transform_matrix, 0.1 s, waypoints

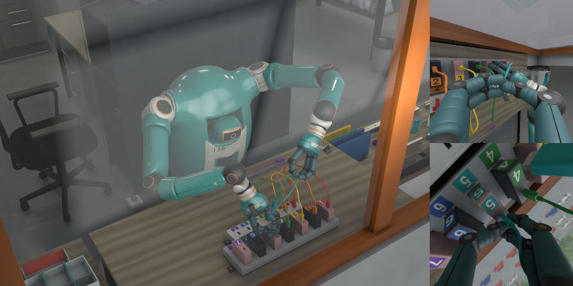R 620 -152 98, 47 27 -84, 47 73 50, 0, tips 0 3 139, 12 17 148, -12 -6 140. L 601 -44 258, 24 -66 -71, -6 -74 67, 0, tips 0 7 130, 12 -4 131, -12 -3 130. Base. Camera 1536 -898 1233, -71 43 -55, 54 84 -4
right matrix: -0.744 0.474 0.471 0.620 0.632 0.727 0.268 -0.152 -0.216 0.498 -0.840 0.098; gripper: 0.000; thumb: 0.000 0.003 0.139; index: 0.012 0.017 0.148; middle: -0.012 -0.006 0.140
left matrix: 0.968 -0.062 0.242 0.601 0.118 -0.740 -0.662 -0.044 0.220 0.669 -0.710 0.258; gripper: 0.000; thumb: 0.000 0.007 0.130; index: 0.012 -0.004 0.131; middle: -0.012 -0.003 0.130
base: 0.000 0.000 0.000

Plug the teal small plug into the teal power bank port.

right matrix: -0.746 0.477 0.465 0.620 0.628 0.736 0.253 -0.148 -0.222 0.481 -0.848 0.098; thumb: 0.000 -0.005 0.141; index: 0.012 0.007 0.143; middle: -0.012 0.007 0.144
left matrix: 0.968 -0.062 0.242 0.602 0.118 -0.740 -0.662 -0.044 0.220 0.670 -0.709 0.259; thumb: 0.000 -0.005 0.121; index: 0.012 0.006 0.124; middle: -0.012 0.006 0.124
